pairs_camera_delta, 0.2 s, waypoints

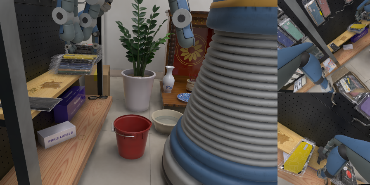R -277 -213 995, -5 94 35, -100 -6 3, 87, tips 27 19 198, 37 131 200, 7 132 200, -22 133 194. L -12 -104 347, -4 94 35, 99 10 -14, 154, tips 26 17 196, 37 -167 198, 7 -168 200, -22 -169 194. Camera 712, 4 -94 -35

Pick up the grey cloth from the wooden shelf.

R: position x=-11 y=+6 z=+2 rotation rx=+0.2 ry=-0.4 rz=+1.0 thumb thumb_x=+0 thumb_y=+0 thumb_z=+0 index index_x=+0 index_y=+0 index_z=+0 middle middle_x=+0 middle_y=-1 middle_z=+0 ring ring_x=+0 ring_y=+0 ring_z=+0 | L: position x=+0 y=+0 z=+0 rotation rx=-0.1 ry=+0.0 rz=+0.1
